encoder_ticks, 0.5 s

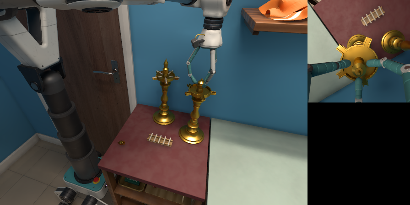R joints 96 -6 -101 62 100 -82 -50, 631 155 314, 0 0 -100, -45 89 0, 37, tips 0 -25 199, 21 12 199, -21 12 199. Torso joints 524. Camera 619 -445 638, -24 76 -60, 95 30 -1
3140,1981,899,2759,3190,1110,1485,37,0,-25,199,21,12,199,-21,12,199,524

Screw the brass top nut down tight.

3121,1983,930,2755,3161,1089,640,36,0,-25,199,21,12,199,-22,12,199,524
